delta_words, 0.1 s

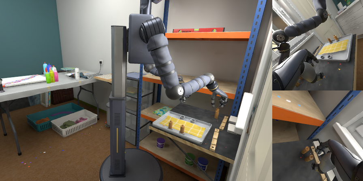R 579 381 958, 4 100 -1, 100 -4 7, 38, tips 15 20 125, 24 73 125, 7 74 126, -10 41 66, -21 39 59. L 365 392 1045, 4 90 -43, -8 44 90, 21, tips 15 -22 124, 15 -72 125, 7 -43 74, -10 -40 66, -21 -39 60. Base. Camera 482, 1 29 96, 100 -4 0

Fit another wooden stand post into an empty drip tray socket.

R right 7 down 14 away 5 tipaway 1 cw 1 open 1t500500500r500500500l500500500 L right 0 close 1t500500500i500500500m500500500r500500500l500500500 B500500500
